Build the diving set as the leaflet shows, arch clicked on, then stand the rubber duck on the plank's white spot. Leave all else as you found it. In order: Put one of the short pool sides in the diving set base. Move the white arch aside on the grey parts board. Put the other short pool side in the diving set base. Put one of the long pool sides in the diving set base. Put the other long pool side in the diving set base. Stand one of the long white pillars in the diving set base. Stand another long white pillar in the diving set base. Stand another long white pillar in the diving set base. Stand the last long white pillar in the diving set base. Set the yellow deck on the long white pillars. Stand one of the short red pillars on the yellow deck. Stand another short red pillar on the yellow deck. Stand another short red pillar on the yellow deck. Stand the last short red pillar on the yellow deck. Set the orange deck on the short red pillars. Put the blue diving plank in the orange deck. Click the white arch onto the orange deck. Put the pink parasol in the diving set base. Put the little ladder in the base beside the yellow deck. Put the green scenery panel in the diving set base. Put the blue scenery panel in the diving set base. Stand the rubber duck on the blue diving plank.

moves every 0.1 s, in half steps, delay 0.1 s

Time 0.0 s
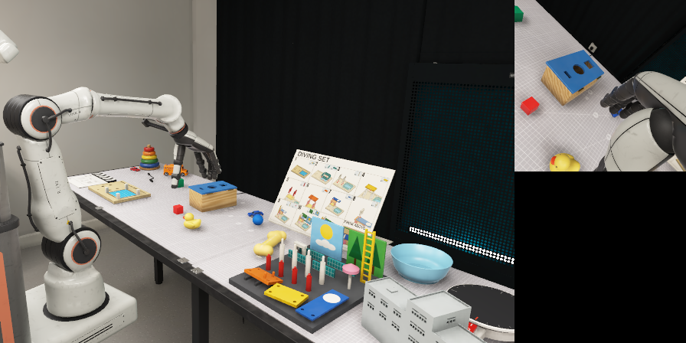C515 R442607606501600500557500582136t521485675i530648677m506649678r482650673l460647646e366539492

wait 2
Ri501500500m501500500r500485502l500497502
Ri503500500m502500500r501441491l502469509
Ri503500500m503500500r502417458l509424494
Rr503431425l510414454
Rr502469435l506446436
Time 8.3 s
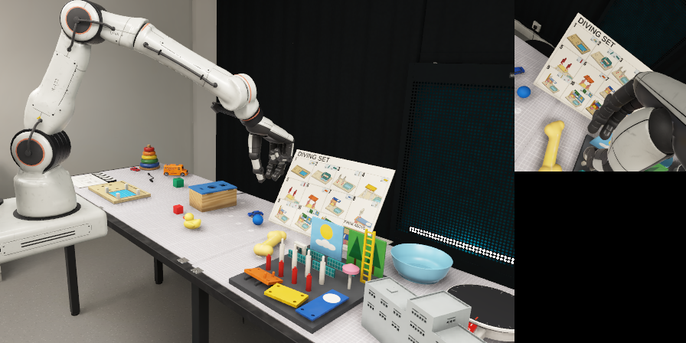C515 R509588548503600503575496567019t522545676i534584678m509587678r486557593l470556584e391484522

R573544441t501515496i499494498m500495498r500501497l500500498
R574544439502502497500t500499500i500501500m500501500r500501500l500501500
R574544439t500506498i499498499m500496499r500501499l501501499
R574544439t499493503i501506502m500503502r500500502l501500502
R573542441500500496500
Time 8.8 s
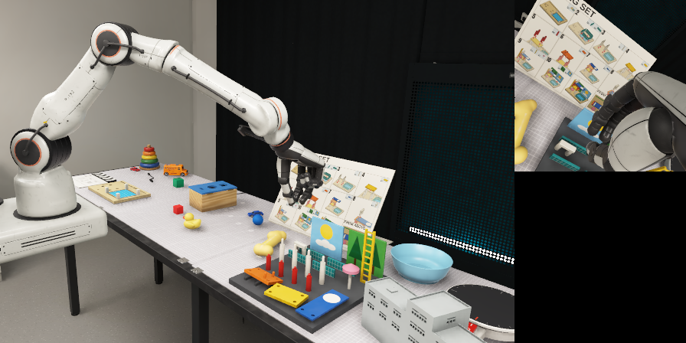C515 R529601531503600504575495566010t522551675i533581677m509583677r486558592l470556584e412498516

R571542440
R568542445500502496500i500501500
R554542456
R539542470
R521536485
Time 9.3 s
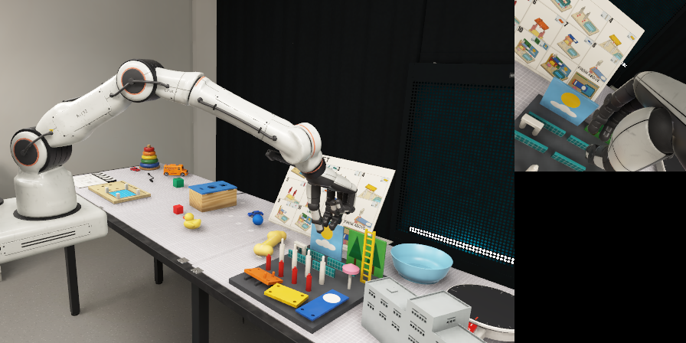C515 R548613516504600505575494565015t521548677i534585678m509585678r486557594l470556585e428519508

R507530497
R501514503
hold
R497496501499500497500
hold
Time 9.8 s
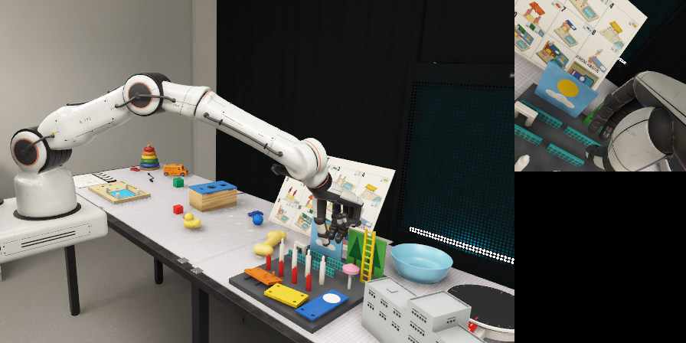C515 R551620513505600505576493565016t521548677i534585678m509585678r486557594l470556585e431525506

hold
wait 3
R497496501
R495494501
hold
hold
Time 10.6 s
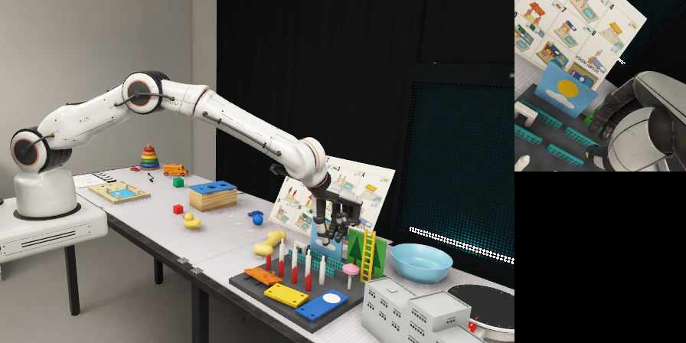C515 R551620513506600505575492565016t521548677i534585678m509585678r486557594l470556585e430524506

hold
R496512500
R494528499500502500500
R494542499
R497546498
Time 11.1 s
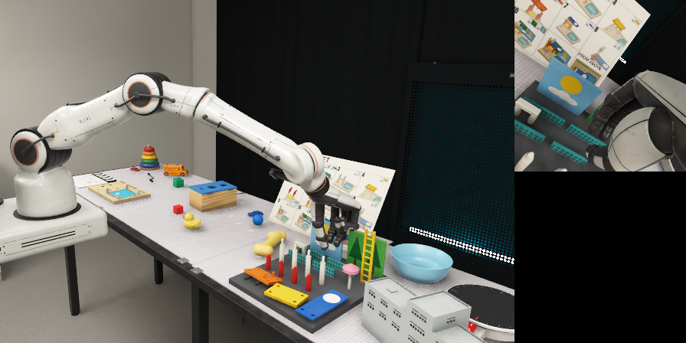C515 R550624513506600504576493565016t521548677i534585678m509585678r486557594l470556585e431524506

R497548501
R497548501
R497544501
R498540499
R500532500
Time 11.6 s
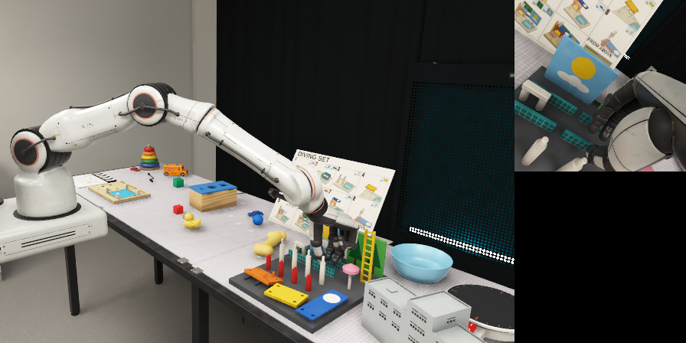C515 R550638513505600505576493565016t521548677i534585678m509585678r486557594l470556585e434531506

R497524501
R497510501
R497502501
hold
Rt500504500i500498500m500497500
Rt500506500i500496500m500495500
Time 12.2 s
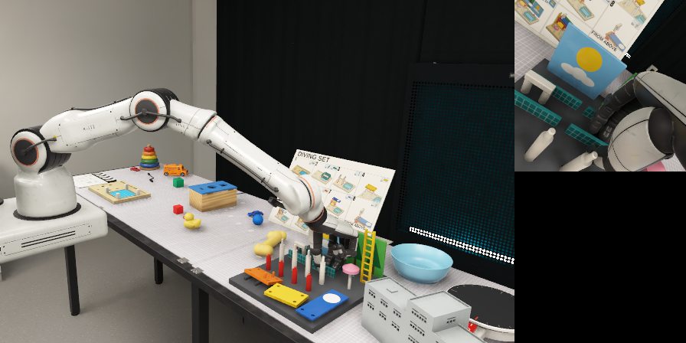C515 R550643513506600504576493565016t521548677i534585678m509585678r486557594l470556585e435534505

Rt500506500i500496500m500495500
Rt500505500i500495500m500495500
Rt500500499i500495500m500495500
Rt500500499i500495500m500499499
Ri500495500m500500499
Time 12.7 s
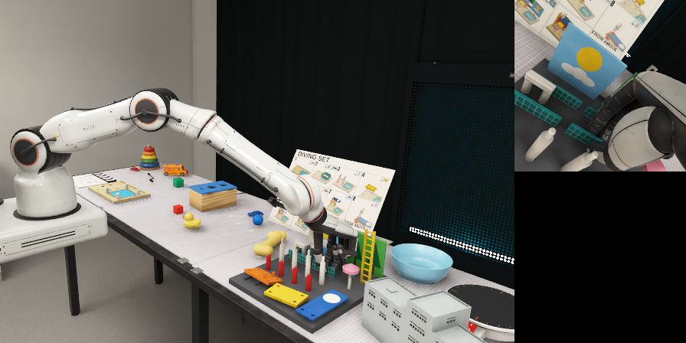C515 R550643513506600504576493565004t521553677i534579678m509579679r486557594l470556585e435534505

Rt500504499i500499499m500498499
Rt501510497i499498498m500494498r500500497l500500497
Rt502515495i498496497m500492497r500500496
R498494499t502516495i498494498r500500496l501500496
R498484499m499492497r500500496l501501496
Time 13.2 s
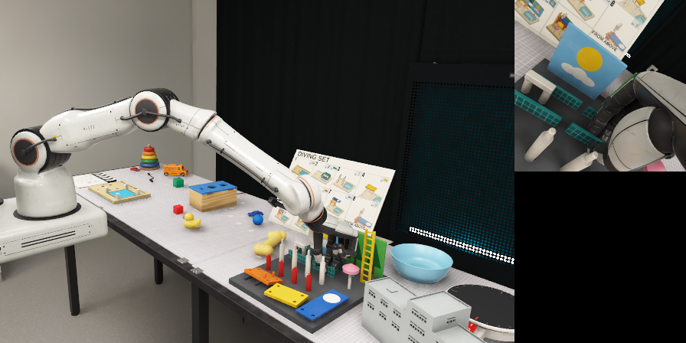C515 R550643513506600504576493565002t521554676i533577677m509577678r486557591l470556583e435534505

R497472501t501514496r500500496
R497468501r500501496l501501497
R497470501r500501496l500501497
R497482501
Rr499501496l500501497
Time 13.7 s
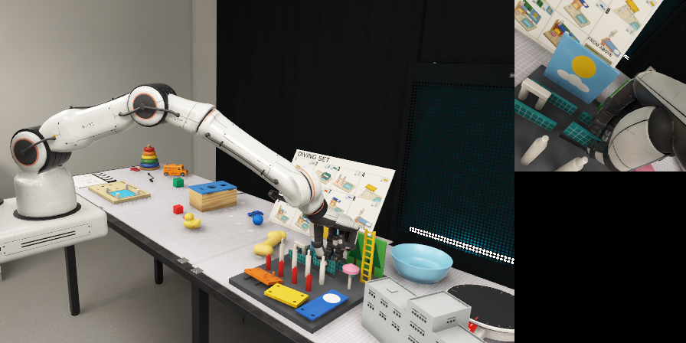C515 R550637513506600504576492565001t521554676i533577678m509576678r486558585l470557577e433531506

hold
Rr500501497l500501497
R498494499
R498480499r500502498l500501498
R495460501
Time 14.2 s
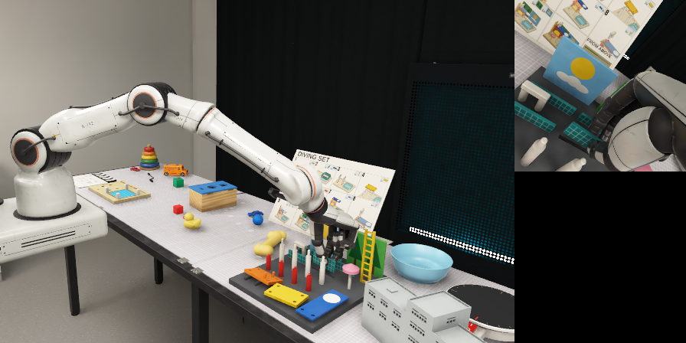C515 R550636513506600504576493565001t521554676i533577678m509576678r486559581l469559573e433530506

R485436510500498500500
R471426525500494500500
R447446545499488502500
R427476564501482503500
R419494573501480503500
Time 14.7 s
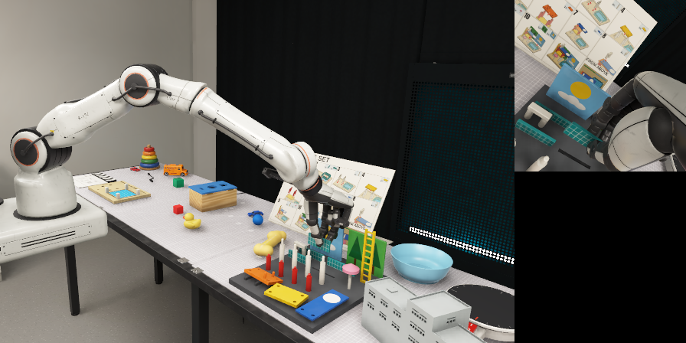C515 R544622519506600504573492568001t521554676i533577678m509576678r486560580l469559572e427518508

R416498574501480503500
R415498572501480503500
R414498574501478503500
R417498572502478504500
R415500575502478504500
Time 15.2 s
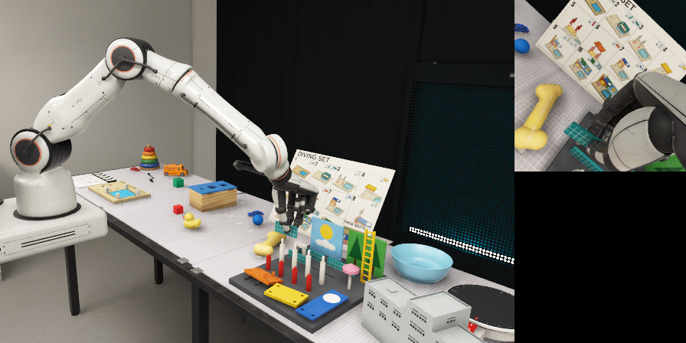C515 R522622538505600505559493580001t521554676i533577678m509576678r486560580l469559572e418503516

R415500575502478504500
R414500574501478503500
R417498572501480503500
R417498572502478504500
R417500572502478504500
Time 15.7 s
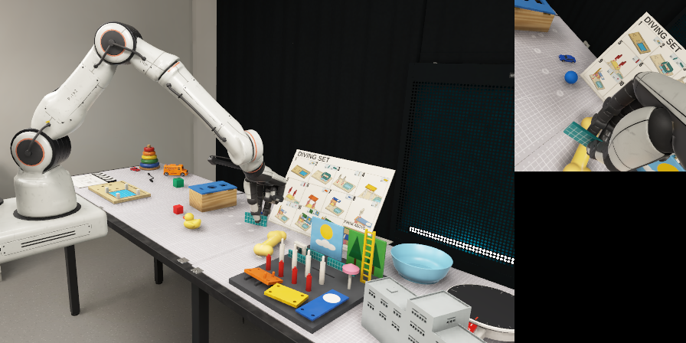C515 R500622558503600506543493590001t521554676i533577678m509576678r486560580l469559572e408495523

R416500574501478503500
R416498574501478503500
R414498574502476504500t500513496m499492496r499501499
R417500572502478504500
R417500572502478504500
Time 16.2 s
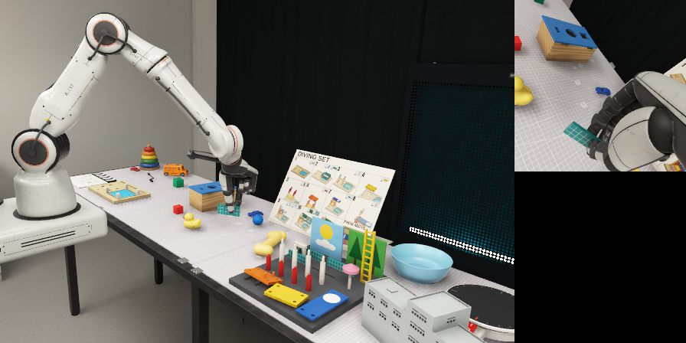C515 R477622578501600506523494597001t521554676i533577678m509576678r486560579l469559572e400489530

R416498574501478503500
R417498572501478503500
R416498574502476504500
R418500570502478504500
R417498572501478503500
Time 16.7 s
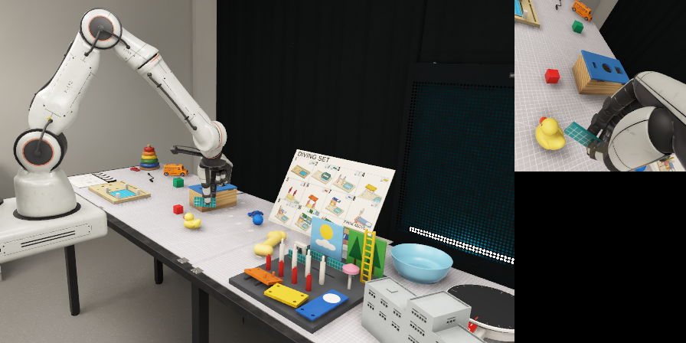C515 R455622598498600506502494600001t521554676i533577678m508576678r485561579l469559572e393486537

R416498571502478501500
R417498572503478502500
R417498572502478504500
R417498572502478504500
R417498572503480502500
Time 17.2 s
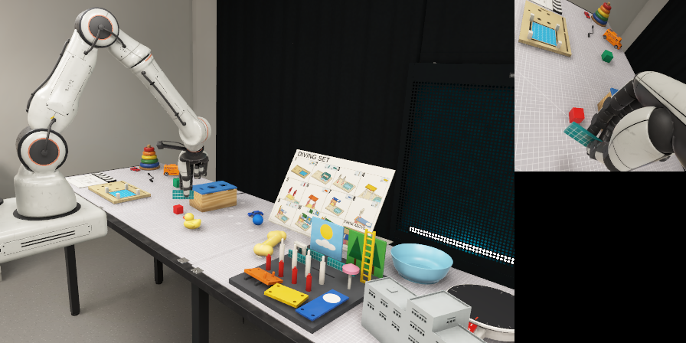C515 R433622618496600505481494598001t521554676i533577678m508576678r485561579l469559572e387485545

R416500571503480502500
R419498568503478502500
R420498571502478504500
R416498574502480504500
R418498570503480502500
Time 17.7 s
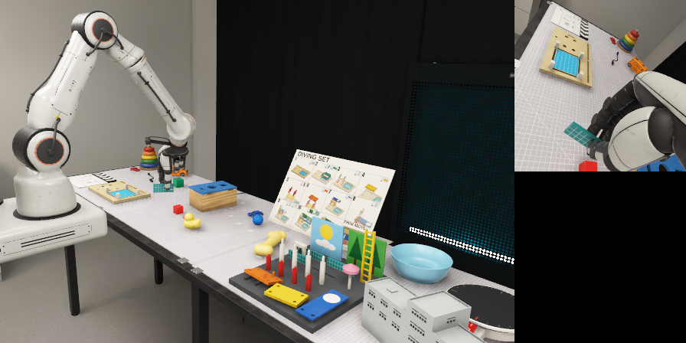C515 R410622638494600504461494592001t521554676i533577678m508576678r485561579l469559572e382486555

R419496568503480502500
R418496570503480502500
R417498572502480504500
R417498572502482504500
R418498570503482502500
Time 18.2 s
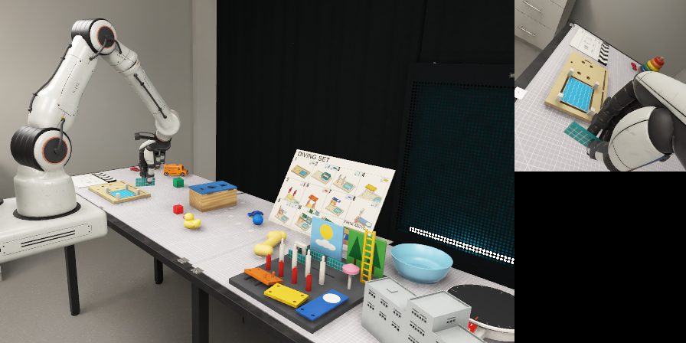C515 R388622658492600503444493583001t521554676i533577678m508576678r485561579l469559572e378490566

R422498568503482502500
R427502564503484502500
R447518545503488502500
R467534527503492502500
R488538512
